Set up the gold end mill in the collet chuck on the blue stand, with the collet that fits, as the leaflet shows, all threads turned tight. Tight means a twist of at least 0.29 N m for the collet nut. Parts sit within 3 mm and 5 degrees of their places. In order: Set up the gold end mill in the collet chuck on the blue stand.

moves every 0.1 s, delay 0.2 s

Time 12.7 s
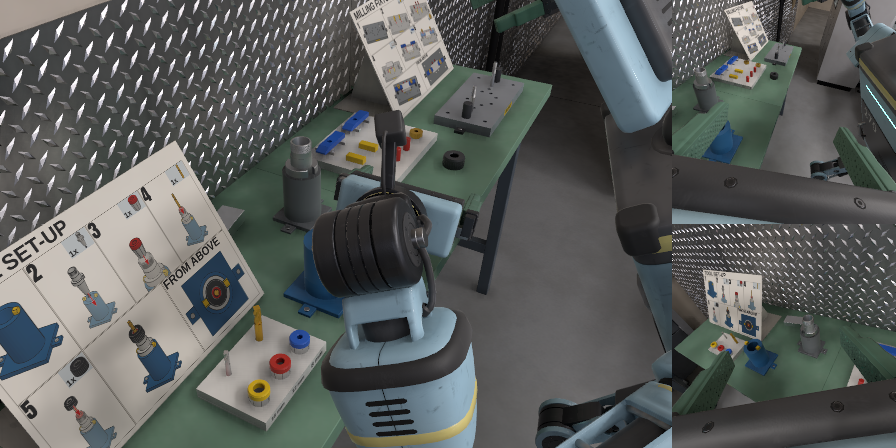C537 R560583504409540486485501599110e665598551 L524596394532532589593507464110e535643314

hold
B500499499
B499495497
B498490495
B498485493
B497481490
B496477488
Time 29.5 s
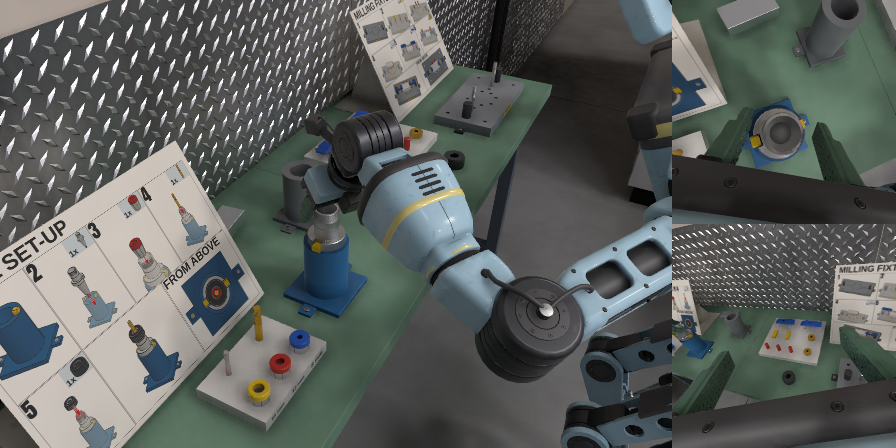C537 R614583570409540506507501600110e726598594 L496645455473584547587500550063e553627371

L490491470500483500500
L489502468500482499500
L489507469500482499500
L490509471500482500500
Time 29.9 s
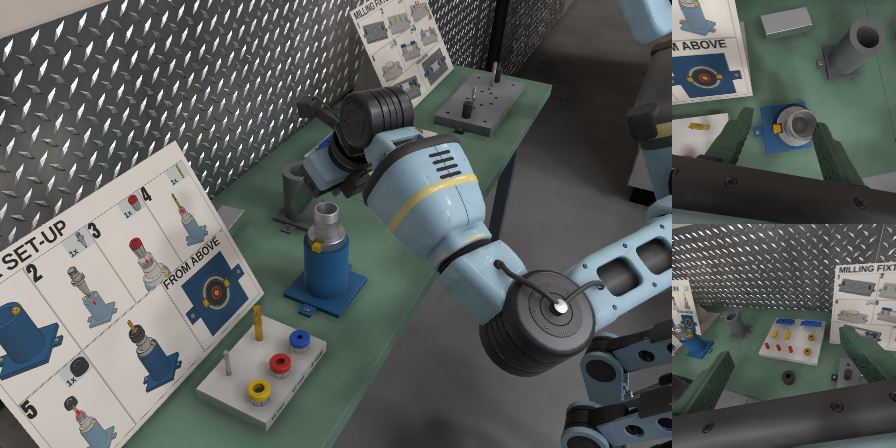C537 R614583570409540506507502600110e726598594 L493636445463584540573500569063e555623368

L491509472499482501500
L492509473499483500500
L491509474500483500500
L491511474500482500500
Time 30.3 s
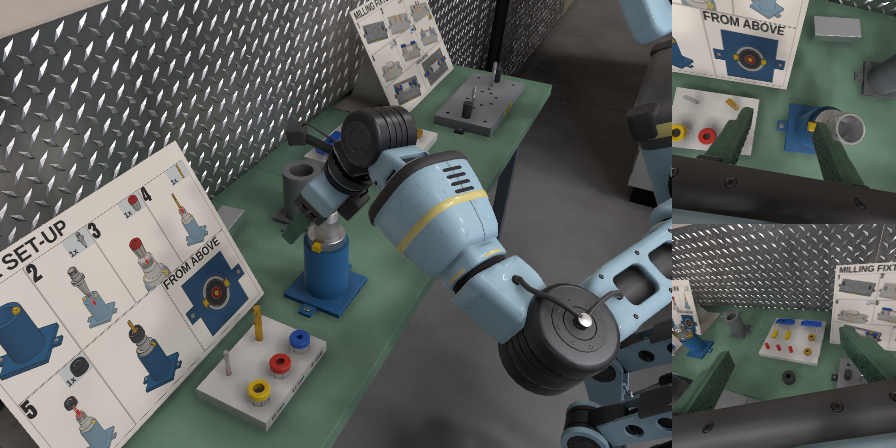C537 R614583570409540506507502600110e726598594 L488639432454584528551500586063e559623362

L492512474500482500500
L493513474500483500500
L493514475500483500500
L493517476500482500500e503498496
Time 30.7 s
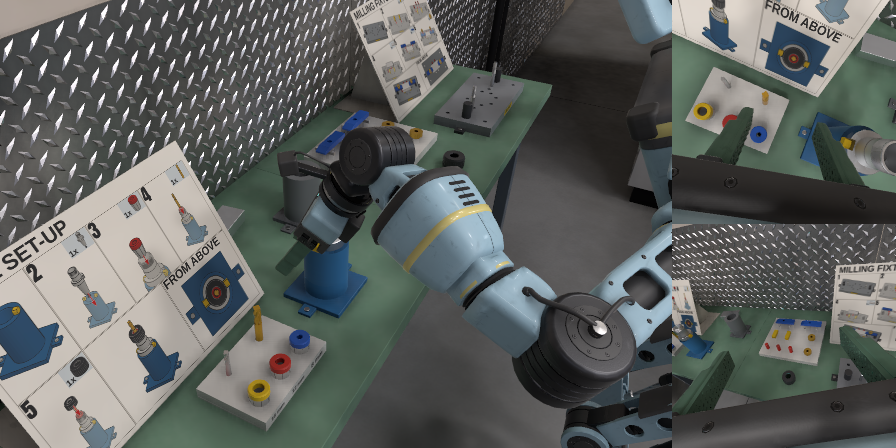C537 R614583570409540506507502600110e726598594 L484644421449584515527500596063e562623359

L493519475499482500486
L493521476499483500500
L494524477500483499500
L494526478500484499500
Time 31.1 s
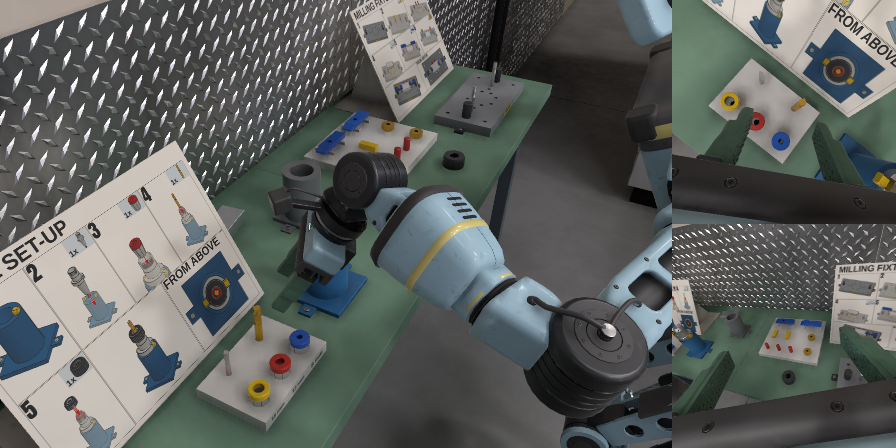C537 R613583570409540506507502600110e726598594 L481651410447585501501500600063e564623356

L495527480500486500500
L496526485500490500500
L497522489500495500500
L498516493500498500500
